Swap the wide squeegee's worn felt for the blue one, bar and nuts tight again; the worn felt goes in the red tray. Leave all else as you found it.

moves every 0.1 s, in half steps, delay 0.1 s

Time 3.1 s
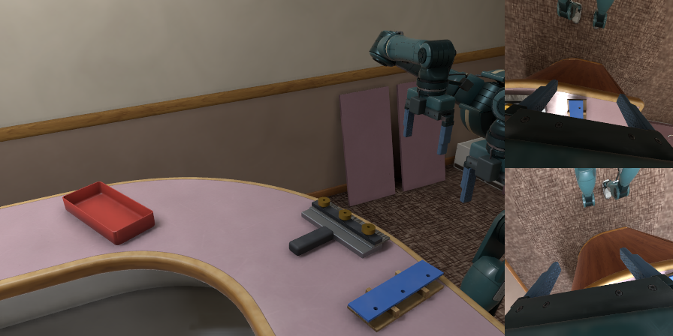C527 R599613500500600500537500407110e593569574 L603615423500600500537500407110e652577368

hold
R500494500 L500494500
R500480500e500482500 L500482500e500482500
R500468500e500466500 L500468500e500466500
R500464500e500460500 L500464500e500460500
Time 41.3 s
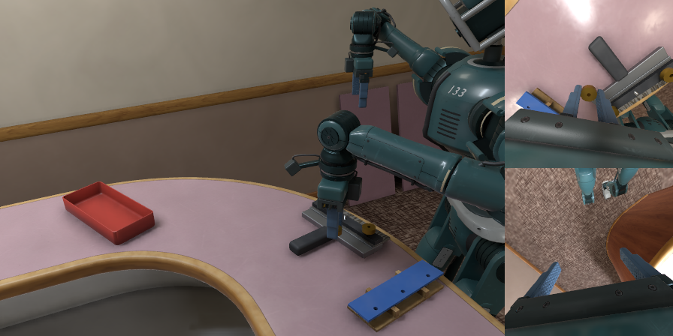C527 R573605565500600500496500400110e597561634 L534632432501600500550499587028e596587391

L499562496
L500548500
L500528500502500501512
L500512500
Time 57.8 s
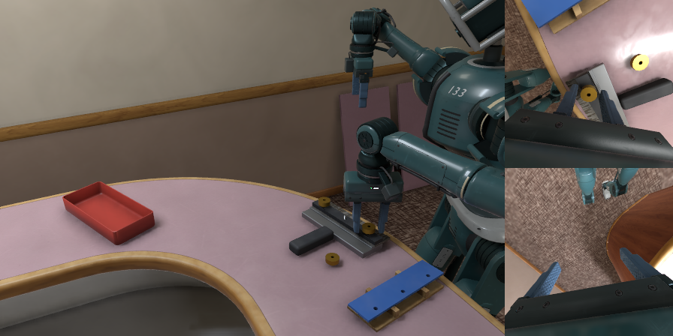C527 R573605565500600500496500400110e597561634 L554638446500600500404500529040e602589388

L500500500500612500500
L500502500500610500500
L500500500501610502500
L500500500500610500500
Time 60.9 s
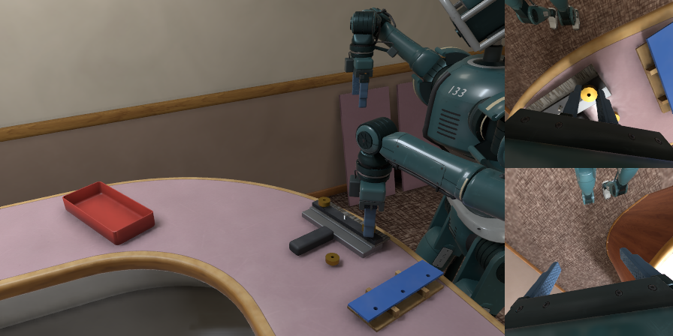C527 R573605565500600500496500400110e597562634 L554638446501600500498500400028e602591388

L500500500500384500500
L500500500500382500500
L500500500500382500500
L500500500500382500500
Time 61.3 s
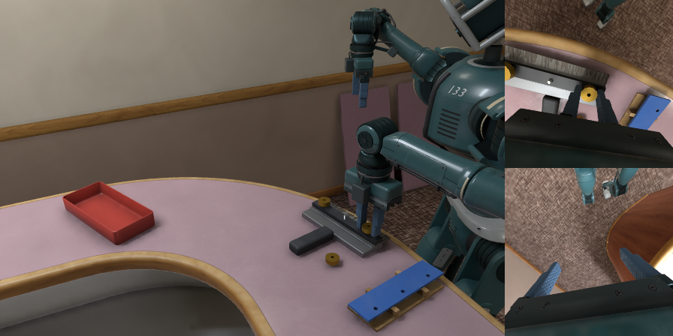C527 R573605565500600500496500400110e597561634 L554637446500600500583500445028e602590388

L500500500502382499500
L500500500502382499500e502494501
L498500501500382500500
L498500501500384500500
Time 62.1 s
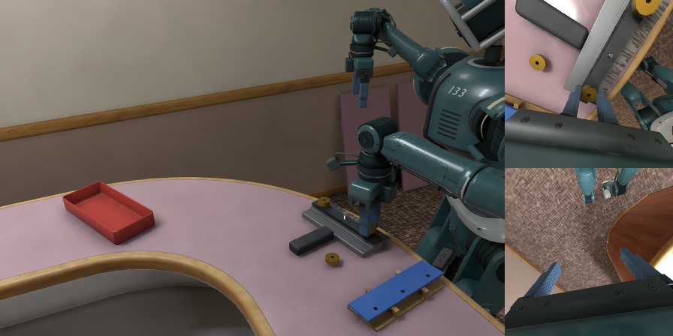C527 R573605565500600500496500400110e597561634 L554637446500600501536499593028e602590388

L500500500500382500500
L500500500500382500500
L500500500502382499500
L500500500502384499500
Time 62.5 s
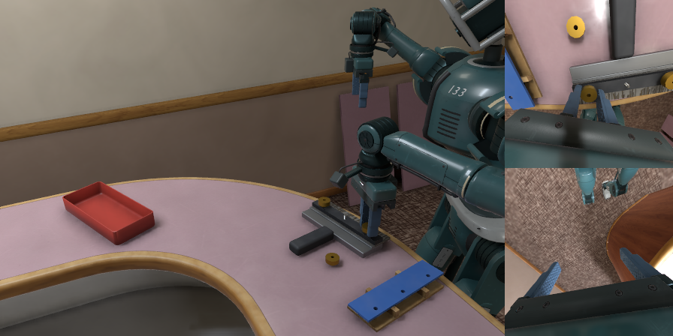C527 R573605565500600500496500400110e597561634 L554637446500600500459500591028e602590388

L500500500502382499500
L500500500499382498500
L500500500499386498500e500492500
L500500500502406499500
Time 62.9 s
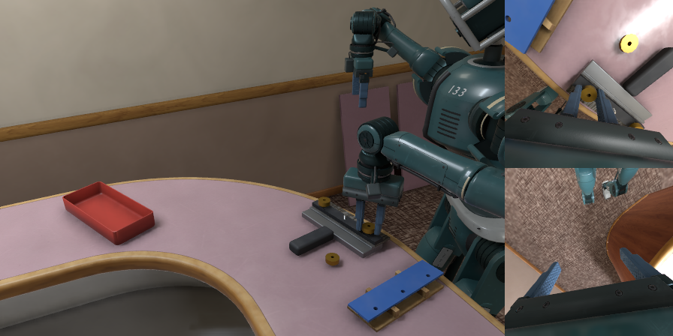C527 R573605565500600500496500400110e597562634 L554637446500600500403500526027e602589388

L500500500500430500500
L498500501500454500500
L498500501500472500513
hold
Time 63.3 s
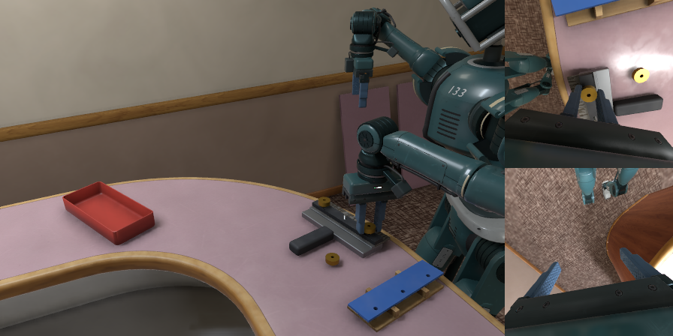C527 R573605565500600500496500400110e597562634 L554637446500600500402500479027e602589388

hold
hold
L502500499500504500500
L502500499500532500500
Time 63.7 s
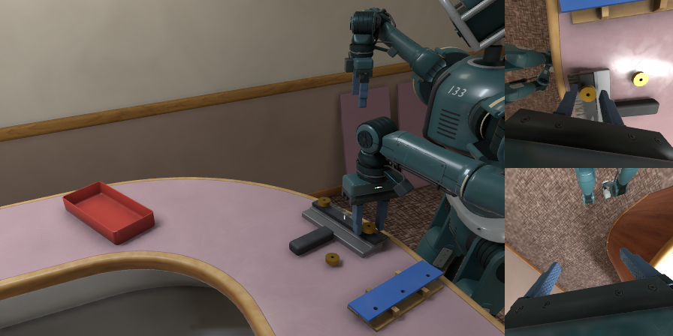C527 R573605565500600500496500400110e597562634 L554637446500600500403500477040e602589388

L500500500500564500500
L500500500500590500500
L500500500500604500500
L500500500500608500500
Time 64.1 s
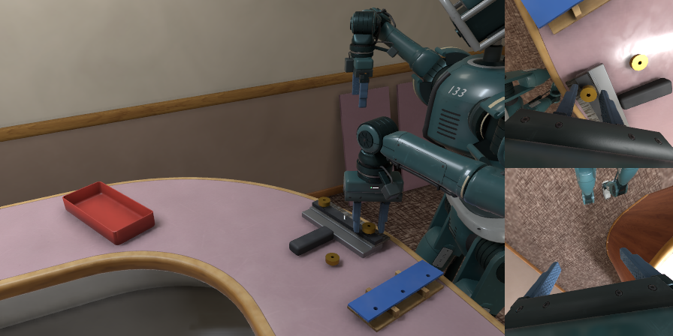C527 R573605565500600500496500400110e597562634 L554637446500600500404500529040e602590388

L500500500500610500500e502496499
L500500500500612500500
L500500500501612502500
L500502500501610502500
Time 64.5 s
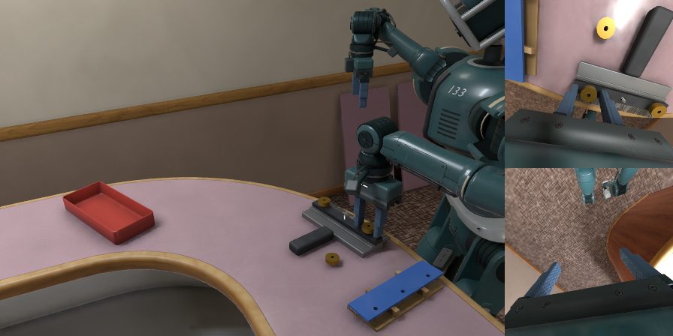C527 R573605565500600500496500400110e597561634 L554637446500600501468499595040e602590388

L500500500498610501500
L500500500498610501500
L500500500500610500500e501494502
L500500500500610500500
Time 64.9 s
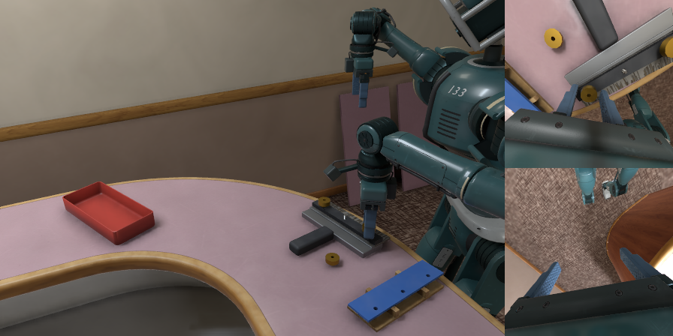C527 R573605565500600500496500400110e597562634 L554638446500600500549500587040e602590388

L500498500500610500500
L500500500500612500500
L500500500500612500500
L500500500501610502500
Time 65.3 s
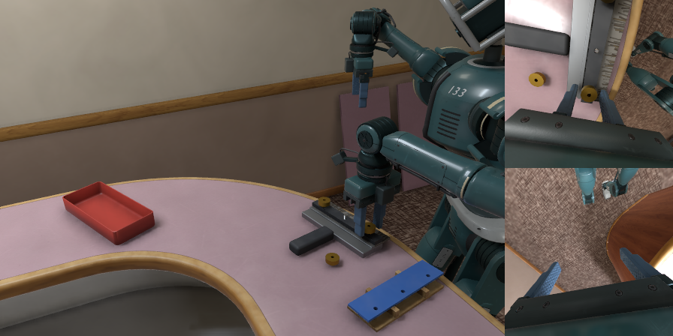C527 R573605565500600500496500400110e597562634 L554637446501600500598499521040e602590388

L500500500501610502500
L500500500500610500500e502496499
L500500500498610501500
L500500500498612501500
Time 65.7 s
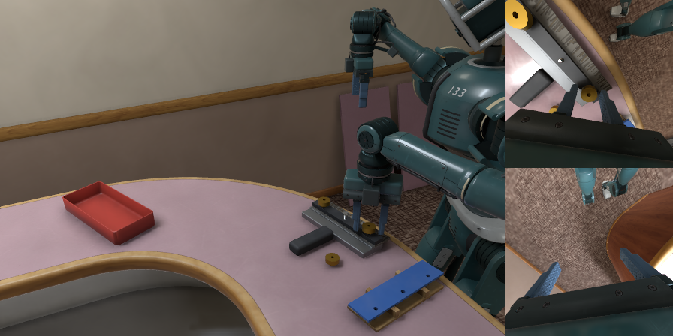C527 R573605565500600500496500400110e597562634 L554637446500600500581500441040e602590388

L500500500500612500500
L500500500500610500500
L500500500500608500500
L500500500500596500500e501492502
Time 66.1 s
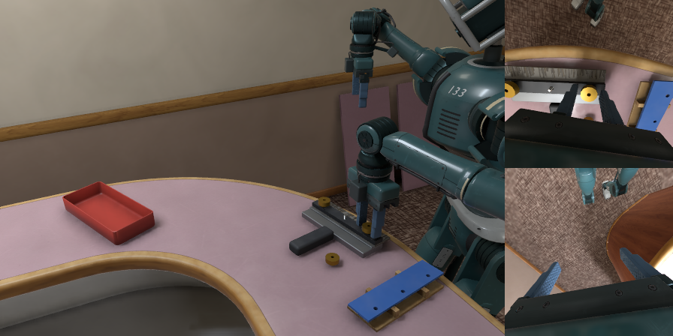C527 R573605565500600500496500400110e597562634 L554637446500600500520500402040e602591388

L500500500500578500484
L500500500500546500500
hold
hold
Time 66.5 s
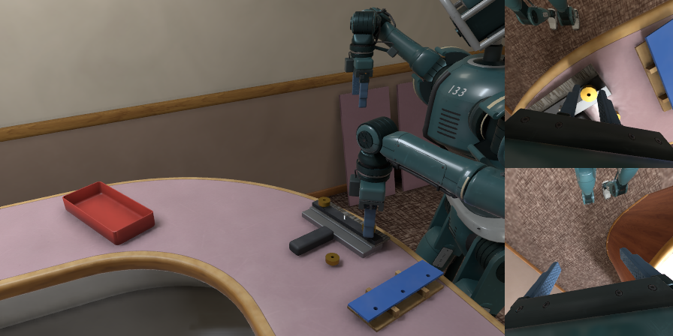C527 R573605565500600500496500400110e597561634 L554637446501600501472501404028e602590388

hold
L500500500498500501495
hold
L500500500500500500500
hold
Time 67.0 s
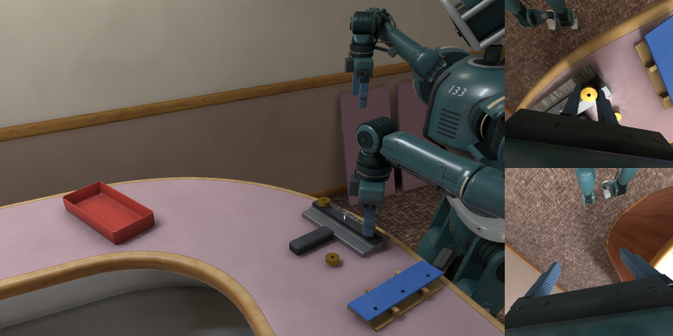C527 R573605565500600500496500400110e597561634 L554637446501600500472500404028e602590388

L500500500500492500500
L500500500500450500500
L500500500500406500500
L500500500500386500500
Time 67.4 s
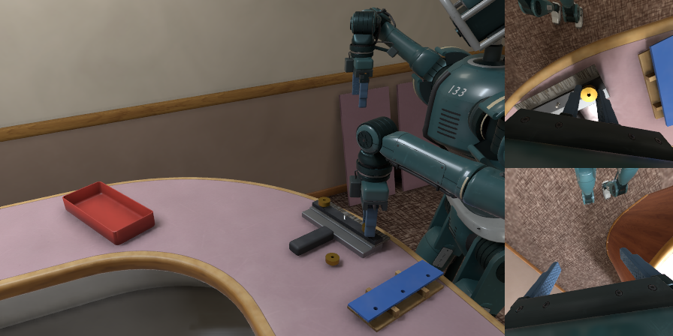C527 R573605565500600500496500400110e597561634 L554637446501600500520500402028e602590388

L500500500500384500500
L500500500500384500500
L500500500502382499500
Re499500498 L500500500502382499500e502494499
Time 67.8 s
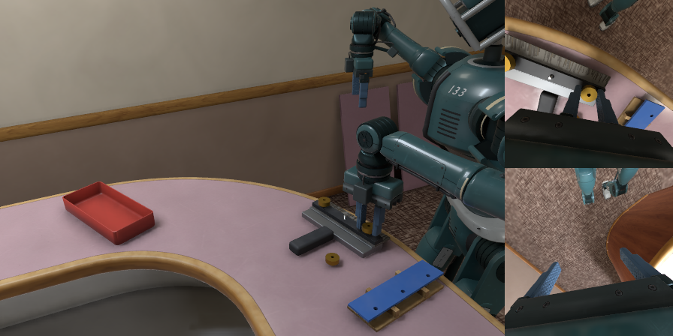C527 R573605565500600500496500400110e597561634 L554637446501600501589500454028e602591388

L500500500500382500500
L500500500500382500500
L500500500500382500500
L498500501500382500500
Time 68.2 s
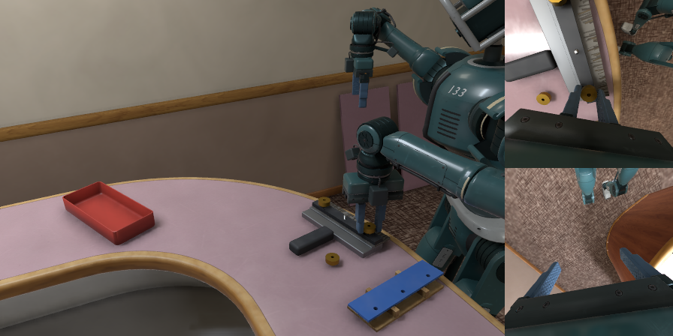C527 R573605565500600500496500400110e597561634 L554637446500600500591500541028e602590388

L498500501500382500500e502492499
L498500501500384500500
L498500501502384499500
L498500501502382499500
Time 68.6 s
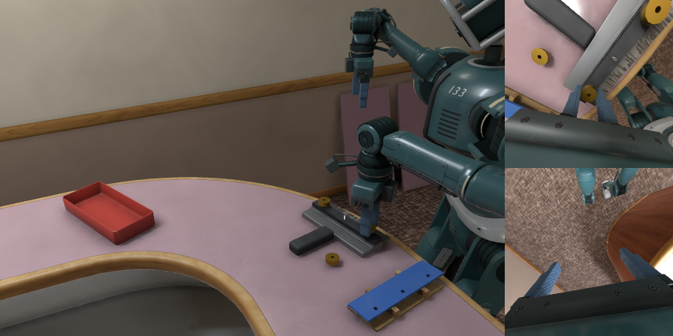C527 R573605565500600500496500400110e597561634 L554637446500600500536500593028e602589388

L498500501500382500500
L500500500500382500500
L500500500500382500500
L500500500500382500500e502494499
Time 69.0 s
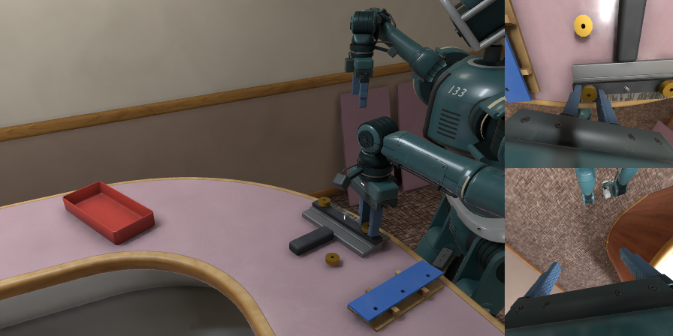C527 R573605565500600500496500400110e597561634 L554637446500600500450500586028e602590388

L500500500502382499500
L500500500502384499500
L500500500500386500500
L500500500500406500500
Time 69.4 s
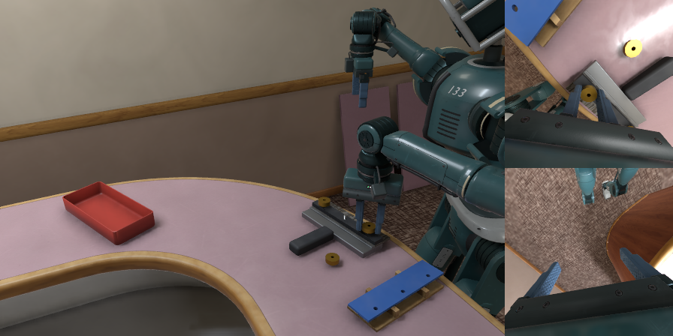C527 R573605565500600500496500400110e597562634 L554637446500600500400500507028e602589388

L500500500500430500500
L500500500500454500500
L500500500500474500512
L500500500500488500500
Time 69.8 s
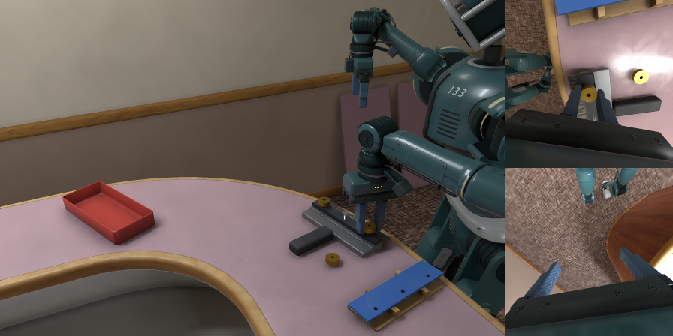C527 R573605565500600500496500400110e597561634 L554637446500600500403500477033e602590388

hold
hold
L500500500500504500500
L500500500500532500500
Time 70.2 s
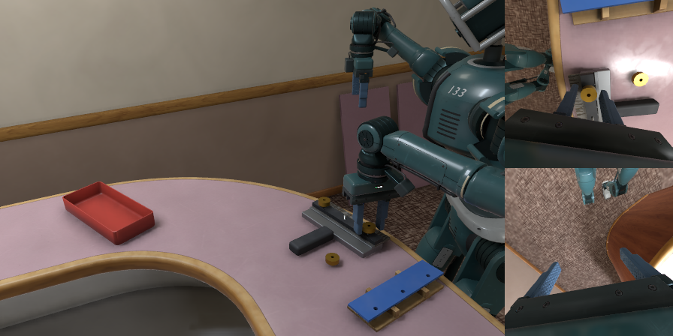C527 R573605565500600500496500400110e597561634 L554637446500600500403500477040e602590388

L498500501500564500500e502492499
L500500500500590500500
L500500500500604500500
L500502500500610500500
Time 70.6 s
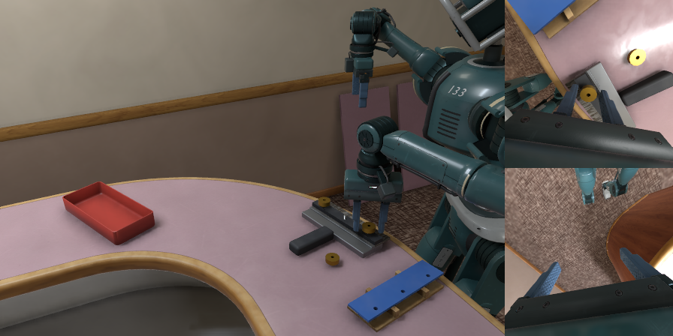C527 R573605565500600500496500400110e597561634 L554637446500600500412500548040e602589388

L500500500500610500500
L500500500498610501500
L500500500500610500500
L500500500500610500500
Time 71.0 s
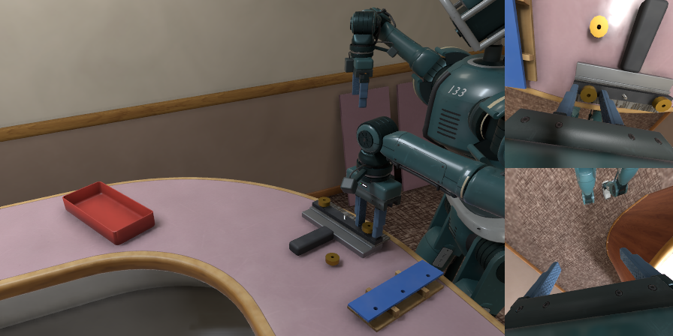C527 R573605565500600500496500400110e597561634 L554637446501600500478500597040e602590388

L500500500501612502500e502494501
L500500500501612502500
L500500500500610500500
L500500500498610501500
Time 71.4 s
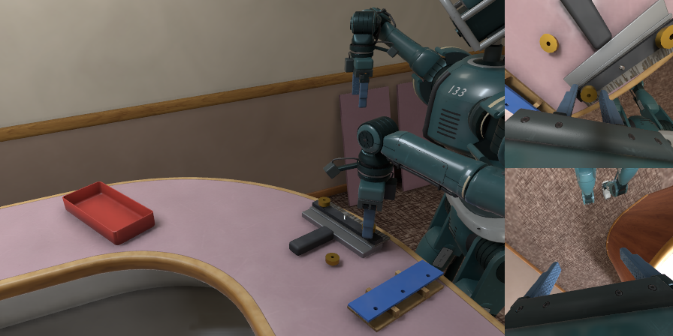C527 R573605565500600500496500400110e597561634 L554637446500600501549499587040e602590388

L500500500500610500500
L500500500500610500500
L500500500500610500500
L500500500500612500500e502496499
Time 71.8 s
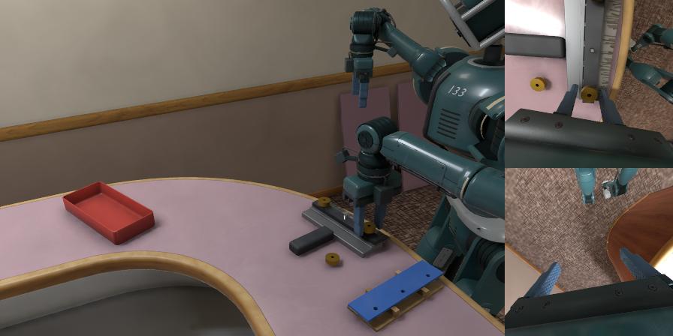C527 R573605565500600500496500400110e597561634 L554637446501600500598499521040e602591388

L500500500500612500500
L500500500501610502500
L500500500501610502500
L500500500498610501500
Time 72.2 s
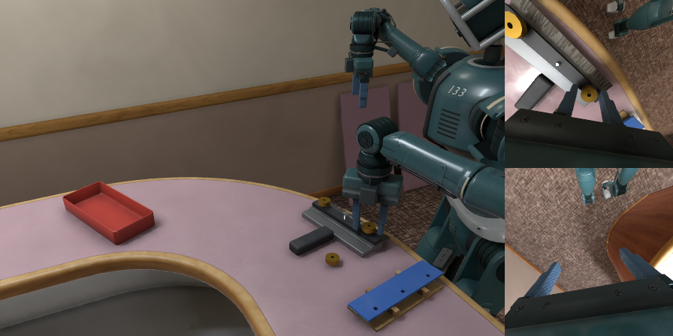C527 R573605565500600500496500400110e597561634 L554637446500600501581500441040e602590388

L500500500498612501500
L500500500500612500500e501494502
L500500500500608500500
L500500500500596500500
